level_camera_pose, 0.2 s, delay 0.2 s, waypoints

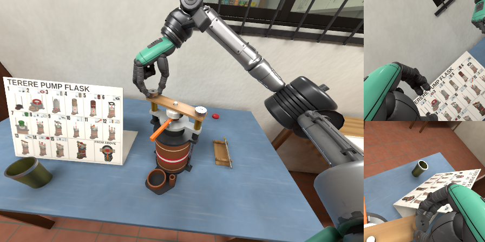R -73 169 332, 0 100 -3, -95 -1 -32, 20, tips 14 28 124, 25 63 126, 6 63 125, -11 43 56, -22 42 51. L -456 -1 99, 10 94 34, -28 35 -89, 40, tips 15 -19 124, 24 -74 126, 6 -74 125, -10 -41 66, -21 -39 60. Base. Head -19 27. Camera 468, 5 64 76, 100 -8 0
R482542333500600497405499468020t500500500i500500500m500500500r500500500l500500500 L386500275510594534472535411040t500500500i500500500m500500500r500500500l500500500 B500500500 E500500

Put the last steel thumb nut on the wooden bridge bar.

R482543333498600498412499548005t504523492i497487496m499489496r501500500l501499501 E502501
